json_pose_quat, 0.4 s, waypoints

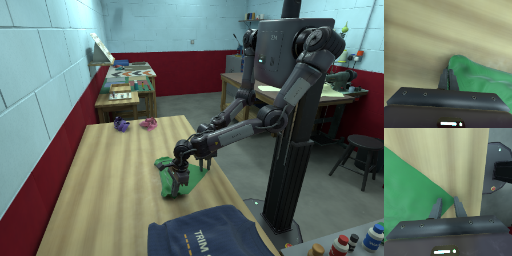R 417 5 814, 0 0 -100, -100 0 0, 28. L 607 155 829, 20 0 -98, 17 -98 3, 2. Base. Camera 730 857 1463, -25 -87 -42, -96 28 0
{"right": {"position": [0.417, 0.005, 0.814], "rotation": [0.001, 0.708, -0.706, 0.000], "gripper": 0.028}, "left": {"position": [0.607, 0.155, 0.829], "rotation": [0.007, 0.991, 0.088, 0.102], "gripper": 0.002}, "base": [0.000, 0.000, 0.000]}

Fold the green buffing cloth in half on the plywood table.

{"right": {"position": [0.417, 0.004, 0.810]}, "left": {"position": [0.608, 0.155, 0.829], "rotation": [0.006, 0.991, 0.087, 0.102], "gripper": 0.000}}
